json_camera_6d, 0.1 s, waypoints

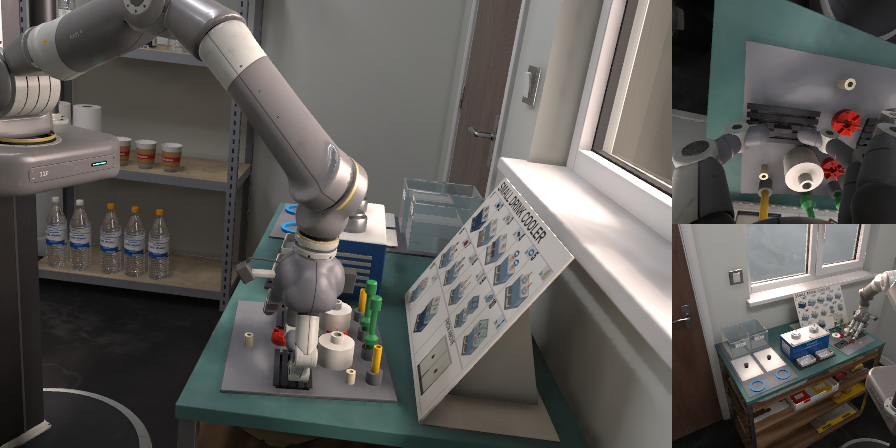R -63 198 929, -19 91 36, -15 -39 91, 34, tips 0 -30 158, 30 123 159, 0 27 160, -30 124 157. Base. Camera 507, 11 -95 -31
{"arm": {"position": [-0.063, 0.198, 0.929], "rotation": [-0.970, -0.114, -0.214, -0.153, -0.393, 0.907], "gripper": 0.034, "thumb": [0.000, -0.030, 0.158], "index": [0.030, 0.123, 0.159], "middle": [0.000, 0.027, 0.160], "ring": [-0.030, 0.124, 0.157]}, "base": [0.000, 0.000, 0.000]}

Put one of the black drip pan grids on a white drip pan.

{"arm": {"position": [-0.064, 0.205, 0.932], "rotation": [-0.971, -0.114, -0.208, -0.149, -0.392, 0.908], "gripper": 0.034, "thumb": [0.000, -0.031, 0.158], "index": [0.030, 0.125, 0.157], "middle": [0.000, 0.027, 0.160], "ring": [-0.030, 0.124, 0.157]}, "base": [0.000, 0.000, 0.000]}
